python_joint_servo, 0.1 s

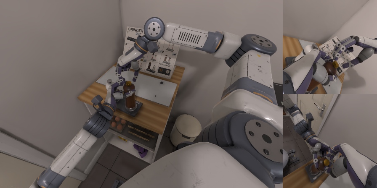R joints 100 73 -89 114 112 -64 -16, 466 -242 1083, -7 5 -100, 55 84 0, 32, tips 15 23 124, 24 71 125, 7 70 125, -10 40 66, -21 39 59. L joints 38 8 -67 104 -4 -31 129, 468 -241 1034, -3 -100 -9, -100 3 -1, 44, tips 15 -15 124, 25 -71 125, 7 -76 125, -10 -42 56, -22 -42 51. Torso joints 703. Base. Head -37 47. Camera 113 -47 1414, 55 -41 -73, -60 -80 0
right.servo_j([1.752, 1.270, -1.556, 1.987, 1.954, -1.116, -0.278])
right.gripper.move(0.032)
right.move_thumb(0.015, 0.023, 0.124)
right.move_index(0.024, 0.071, 0.125)
right.move_middle(0.007, 0.070, 0.125)
right.move_ring(-0.010, 0.040, 0.066)
right.move_little(-0.021, 0.039, 0.059)
left.servo_j([0.671, 0.136, -1.169, 1.822, -0.078, -0.550, 2.243])
left.gripper.move(0.044)
left.move_thumb(0.015, -0.015, 0.124)
left.move_index(0.025, -0.071, 0.125)
left.move_middle(0.007, -0.076, 0.125)
left.move_ring(-0.010, -0.042, 0.056)
left.move_little(-0.022, -0.042, 0.051)
torso.move(0.703)
base.move(0.000, 0.000, 0.000)
head.move(-0.645, 0.820)

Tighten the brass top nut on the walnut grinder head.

right.servo_j([1.712, 1.242, -1.550, 1.885, 2.091, -1.160, -0.326])
right.move_index(0.024, 0.070, 0.125)
right.move_ring(-0.010, 0.041, 0.065)
right.move_little(-0.020, 0.039, 0.059)
left.servo_j([0.671, 0.136, -1.172, 1.818, -0.074, -0.552, 2.243])
left.gripper.move(0.029)
left.move_thumb(0.017, -0.043, 0.118)
left.move_index(0.022, -0.059, 0.121)
left.move_middle(0.006, -0.059, 0.120)
left.move_ring(-0.011, -0.042, 0.057)
left.move_little(-0.021, -0.041, 0.052)
